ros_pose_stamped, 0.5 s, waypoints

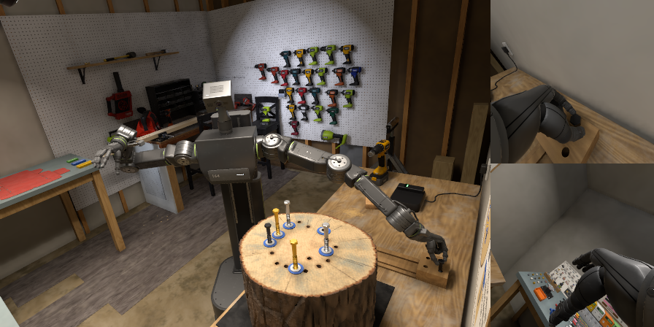R 420 -369 1191, 64 0 -77, 77 0 64, 81, tips 13 -10 103, 18 89 104, 3 90 105, -11 90 102, -24 88 86. L 460 778 790, 41 23 -88, 50 -86 1, 14, tips 13 -20 105, 13 -57 106, 5 -37 62, -8 -34 56, -18 -33 50. Base. Camera 1342 313 1566, -91 -17 -38, -13 98 -12
right_pose: {position: {x: 0.4201, y: -0.3690, z: 1.1905}, orientation: {x: 0.664, y: 0.665, z: 0.241, w: 0.242}}
right_gripper: {position: 0.0806}
right_thumb: {thumb_x: 0.0126, thumb_y: -0.0104, thumb_z: 0.1033}
right_index: {index_x: 0.0177, index_y: 0.0890, index_z: 0.1043}
right_middle: {middle_x: 0.0033, middle_y: 0.0896, middle_z: 0.1053}
right_ring: {ring_x: -0.0105, ring_y: 0.0899, ring_z: 0.1022}
right_little: {little_x: -0.0237, little_y: 0.0879, little_z: 0.0857}
left_pose: {position: {x: 0.4601, y: 0.7778, z: 0.7904}, orientation: {x: -0.937, y: -0.253, z: -0.235, w: 0.059}}
left_gripper: {position: 0.0142}
left_thumb: {thumb_x: 0.0128, thumb_y: -0.0202, thumb_z: 0.1048}
left_index: {index_x: 0.0125, index_y: -0.0573, index_z: 0.1060}
left_middle: {middle_x: 0.0050, middle_y: -0.0368, middle_z: 0.0624}
left_ring: {ring_x: -0.0083, ring_y: -0.0339, ring_z: 0.0556}
left_little: {little_x: -0.0178, little_y: -0.0328, little_z: 0.0501}
base: {forward: 0.0000, left: 0.0000, turn_left: 0.000}

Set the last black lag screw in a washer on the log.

right_pose: {position: {x: 0.4201, y: -0.3689, z: 1.1906}, orientation: {x: 0.664, y: 0.665, z: 0.241, w: 0.241}}
right_thumb: {thumb_x: 0.0125, thumb_y: -0.0103, thumb_z: 0.1033}
left_pose: {position: {x: 0.4601, y: 0.7782, z: 0.7904}, orientation: {x: -0.937, y: -0.253, z: -0.235, w: 0.059}}
left_gripper: {position: 0.0000}
left_thumb: {thumb_x: 0.0133, thumb_y: -0.0288, thumb_z: 0.1036}
left_index: {index_x: 0.0138, index_y: -0.0459, index_z: 0.1040}
left_middle: {middle_x: 0.0049, middle_y: -0.0370, middle_z: 0.0625}
left_ring: {ring_x: -0.0084, ring_y: -0.0340, ring_z: 0.0550}
left_little: {little_x: -0.0179, little_y: -0.0331, little_z: 0.0497}
base: {forward: 0.0000, left: 0.0001, turn_left: 0.000}
